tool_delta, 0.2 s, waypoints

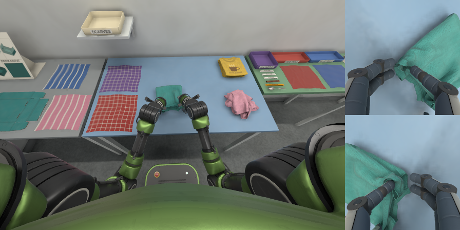R 67 659 426, -4 92 39, 52 35 -78, 26, tips 0 -22 146, 12 21 147, -12 21 147. L -79 659 406, -6 92 39, 52 -30 80, 26, tips 0 22 145, 12 -21 146, -12 -21 146. Base. Camera 1464, 0 88 48, 100 0 0

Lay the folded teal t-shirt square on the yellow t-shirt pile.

R499503497496498500503t500499500i500501500m500502500 L498497497504498500503t500502500i500498500m500499500 B500500500
